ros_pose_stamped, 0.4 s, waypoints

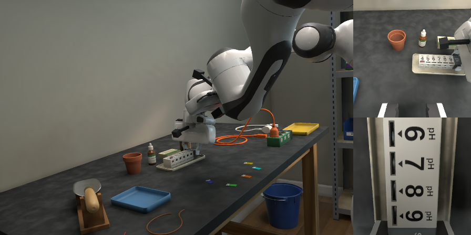R 781 -340 35, 5 25 -97, 98 -21 0, 40. L 624 -146 225, 84 -15 -51, -17 -99 2, 27. Camera 151 728 361, 53 -83 -15, -85 -52 -9
right_pose: {position: {x: 0.7809, y: -0.3399, z: 0.0347}, orientation: {x: -0.770, y: -0.624, z: -0.099, w: 0.082}}
right_gripper: {position: 0.0399}
left_pose: {position: {x: 0.6245, y: -0.1460, z: 0.2253}, orientation: {x: 0.867, y: -0.069, z: 0.491, w: 0.048}}
left_gripper: {position: 0.0275}

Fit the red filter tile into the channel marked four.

right_pose: {position: {x: 0.7811, y: -0.3396, z: 0.0292}, orientation: {x: -0.770, y: -0.624, z: -0.098, w: 0.083}}
right_gripper: {position: 0.0499}
left_pose: {position: {x: 0.6245, y: -0.1461, z: 0.2251}, orientation: {x: 0.868, y: -0.069, z: 0.490, w: 0.047}}
